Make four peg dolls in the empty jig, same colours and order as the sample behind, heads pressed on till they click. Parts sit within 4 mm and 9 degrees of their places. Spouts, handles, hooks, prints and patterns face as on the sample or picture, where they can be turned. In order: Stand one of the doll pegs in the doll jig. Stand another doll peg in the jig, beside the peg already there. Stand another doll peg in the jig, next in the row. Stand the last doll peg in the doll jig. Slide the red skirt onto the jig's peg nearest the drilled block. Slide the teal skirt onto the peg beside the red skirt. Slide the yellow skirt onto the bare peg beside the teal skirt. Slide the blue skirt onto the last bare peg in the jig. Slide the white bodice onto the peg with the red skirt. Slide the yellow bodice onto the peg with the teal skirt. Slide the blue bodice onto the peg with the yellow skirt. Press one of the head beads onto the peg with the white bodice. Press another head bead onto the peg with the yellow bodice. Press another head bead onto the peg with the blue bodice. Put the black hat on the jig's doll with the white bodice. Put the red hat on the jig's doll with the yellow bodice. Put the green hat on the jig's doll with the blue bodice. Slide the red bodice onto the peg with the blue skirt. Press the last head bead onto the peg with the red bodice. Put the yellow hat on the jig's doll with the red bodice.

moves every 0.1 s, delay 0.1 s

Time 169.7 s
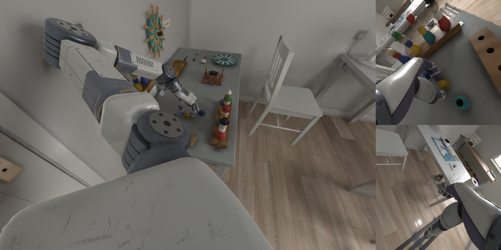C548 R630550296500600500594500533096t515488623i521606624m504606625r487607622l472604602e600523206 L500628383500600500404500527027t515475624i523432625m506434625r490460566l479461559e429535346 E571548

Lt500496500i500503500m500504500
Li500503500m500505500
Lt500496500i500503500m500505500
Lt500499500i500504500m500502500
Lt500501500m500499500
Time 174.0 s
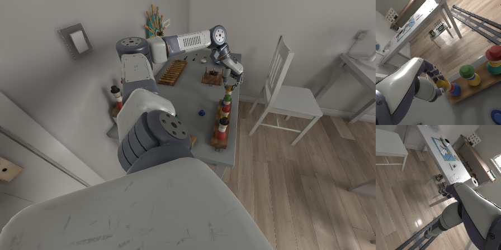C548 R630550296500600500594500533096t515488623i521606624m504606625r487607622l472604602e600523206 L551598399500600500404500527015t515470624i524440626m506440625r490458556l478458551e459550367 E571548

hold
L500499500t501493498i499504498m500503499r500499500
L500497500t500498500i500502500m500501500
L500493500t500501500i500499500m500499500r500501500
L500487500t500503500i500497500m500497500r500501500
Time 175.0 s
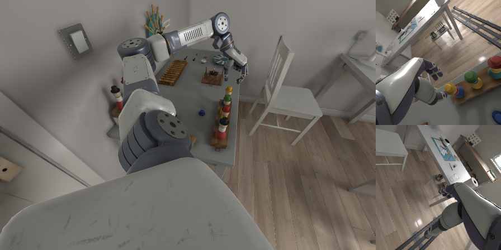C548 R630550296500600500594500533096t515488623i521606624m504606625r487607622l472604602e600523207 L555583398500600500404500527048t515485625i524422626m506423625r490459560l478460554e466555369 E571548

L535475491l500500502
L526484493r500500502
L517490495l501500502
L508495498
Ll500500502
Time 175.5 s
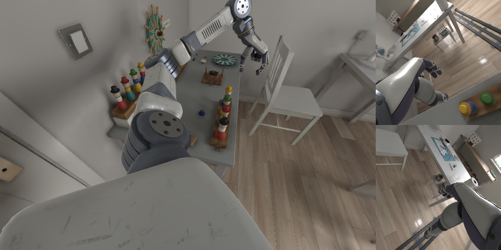C548 R630550296500600500594500533096t515488623i521606624m504606625r487607622l472604602e600523207 L567574395500600500404500527051t515486625i524420626m506420625r490460565l478460557e479560371 E571548

hold
hold
hold
L500500499
hold
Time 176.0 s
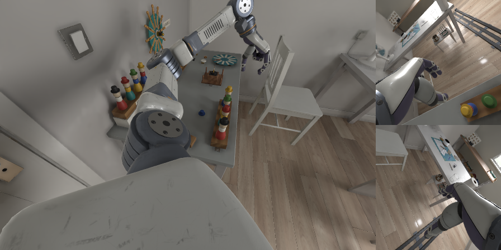C548 R630550296500600500594500533096t515488623i521606624m504606625r487607622l472604602e600523207 L568574395500600500404500527051t515486625i524420626m506420625r490460566l478460559e481561372 E571548

hold
Ll501501501
hold
hold
hold
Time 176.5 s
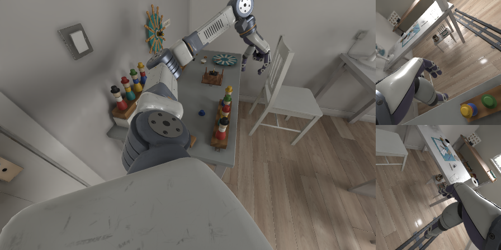C548 R630550296500600500594500533096t515488623i521606624m504606625r487607622l472604602e600523207 L568574394500600500404500527051t515486625i524420626m506420625r490460566l479461560e481561371 E571548

hold
hold
hold
hold
hold
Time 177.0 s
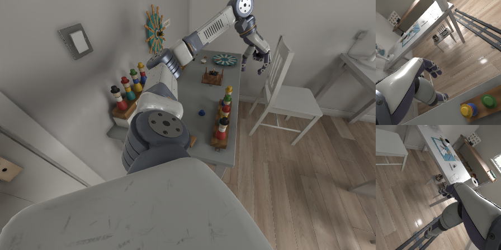C548 R630550296500600500594500533096t515488623i521606624m504606625r487607622l472604602e600523207 L568574394500600500404500527051t515486625i524420626m506420625r490460566l479461560e481561371 E571548

done
